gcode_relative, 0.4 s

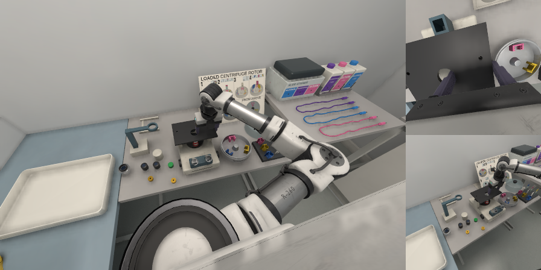R 670 -175 938, 16 0 -99, -4 -100 0, 80. Base. Head -17 50. Camera 244 -23 1449, 61 -19 -77, -30 -95 0

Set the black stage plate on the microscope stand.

G91 G1 X-0.5 Y-1.9 Z-7.4 A0.0 B0.1 C0.6 S69.8
